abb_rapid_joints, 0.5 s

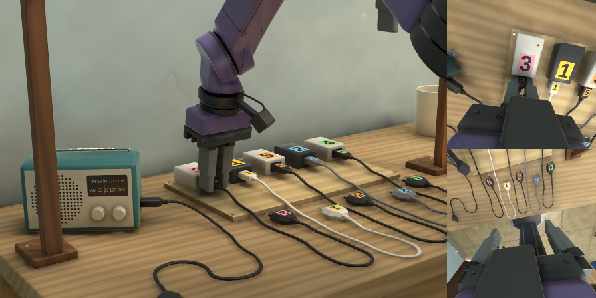R joints 133 20 78 107 99 101 -131, 359 9 292, 0 0 -100, 0 -100 0, 94. L joints 122 -13 -1 77 21 -40 14, 616 166 31, 17 0 -98, 2 -100 0, 17. Torso joints 695. Camera -326 769 393, 80 -53 -27, -55 -83 -1
T_ROB_R: MoveAbsJ [133.0,19.8,78.2,106.8,98.8,100.6,-130.6], vmax, fine, tool0;
T_ROB_R: g_MoveTo 94.0;
T_ROB_L: MoveAbsJ [122.0,-13.0,-1.3,77.5,21.1,-40.0,14.3], vmax, fine, tool0;
T_ROB_L: g_MoveTo 16.7;
Set_torso [695.0];

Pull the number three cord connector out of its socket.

T_ROB_R: MoveAbsJ [133.2,19.9,78.3,107.0,98.8,100.6,-130.4], vmax, fine, tool0;
T_ROB_L: MoveAbsJ [126.8,-14.2,0.5,86.3,20.8,-34.9,13.0], vmax, fine, tool0;
T_ROB_L: g_MoveTo 0.0;
